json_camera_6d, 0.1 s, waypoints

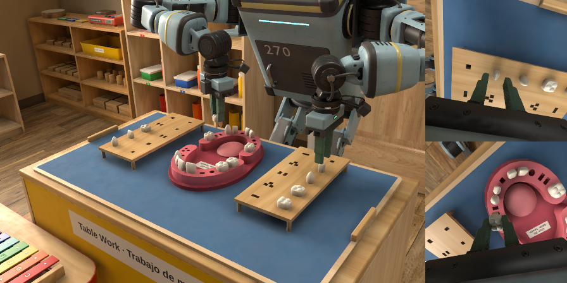R 15 -76 1255, 4 90 43, 49 36 -79, 22. L 269 34 1051, 5 90 43, -62 37 -70, 29. Base. Camera 586, -5 -90 -43
{"right": {"position": [0.015, -0.076, 1.255], "rotation": [0.870, -0.248, 0.425, 0.490, 0.360, -0.794], "gripper": 0.022}, "left": {"position": [0.269, 0.034, 1.051], "rotation": [0.786, 0.230, -0.573, -0.616, 0.368, -0.697], "gripper": 0.029}, "base": [0.000, 0.000, 0.000]}

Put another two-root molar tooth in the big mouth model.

{"right": {"position": [0.016, -0.048, 1.269], "rotation": [0.874, -0.245, 0.420, 0.484, 0.359, -0.798], "gripper": 0.014}, "left": {"position": [0.270, 0.050, 1.059], "rotation": [0.785, 0.230, -0.576, -0.618, 0.367, -0.696], "gripper": 0.029}, "base": [0.000, 0.000, 0.000]}
